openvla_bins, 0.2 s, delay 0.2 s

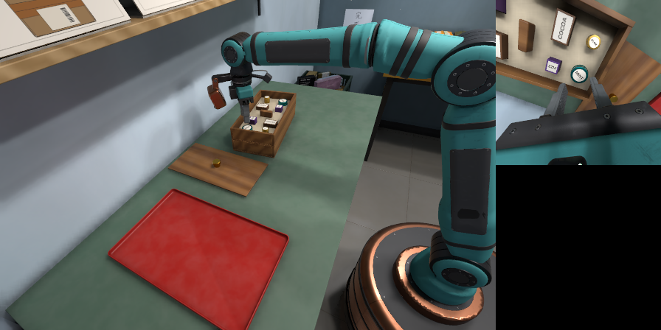R -9 -177 878, 8 75 66, 22 63 -74, 44. Base. Camera 584, -7 -75 -66

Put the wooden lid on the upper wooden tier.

117 140 121 127 108 109 102 128 128 128
